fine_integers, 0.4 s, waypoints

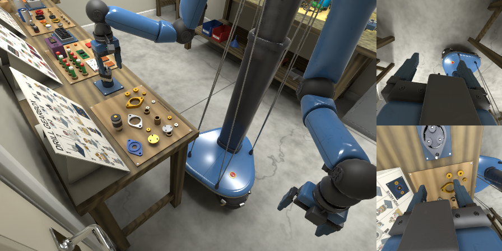R 407 -453 962, 0 -1 -100, -98 18 0, 66. L 477 404 924, 0 0 -100, 0 -100 0, 94. Base. Camera 832 242 1484, -56 -36 -75, -61 79 7
40737,-45267,96228,20036,-24131,98,6615,47661,40370,92353,-31412,0,13,9400,0,0,0

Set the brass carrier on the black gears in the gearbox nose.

44215,-31715,93759,20187,-24095,64,6614,47648,40357,92370,-31416,0,4,9400,-1,-6,-2
